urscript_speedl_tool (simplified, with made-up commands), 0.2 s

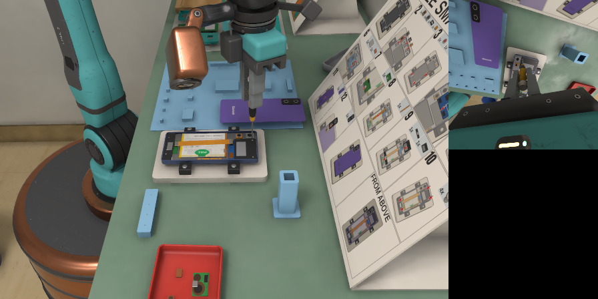R 31 383 562, 0 100 0, 43 0 -90, 15. Camera 1364, -2 66 75, 100 3 0

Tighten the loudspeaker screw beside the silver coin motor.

speedl(in_tool([0.006, 0.004, -0.003, 0.03, 0.00, -2.04]), a=5)
rq_move(255)
